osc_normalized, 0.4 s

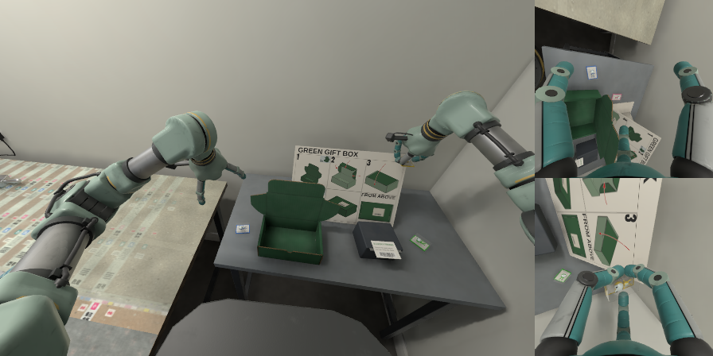R 696 -388 292, 47 -1 -88, 75 -52 41, 27, tips 0 -8 146, 7 5 147, -42 24 147. L 541 209 285, 46 10 -88, 65 65 41, 142, tips 0 82 147, 71 -41 147, -71 -41 147. Base. Head 6 41. Camera 111 7 681, 74 8 -66, 10 -99 0

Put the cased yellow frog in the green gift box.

[0.058, 0.068, 0.002, 0.003, -0.010, 0.031, 0.83, 0.000, 0.000, 0.000, 0.000, 0.000, 0.000, 0.000, 0.000, 0.000, 0.000, 0.003, -0.001, 0.000, 0.000, 0.000, -1.00, 0.000, 0.000, 0.000, 0.000, 0.000, 0.000, 0.000, 0.000, 0.000, -0.008, 0.034, -0.038, 0.000, 0.000]
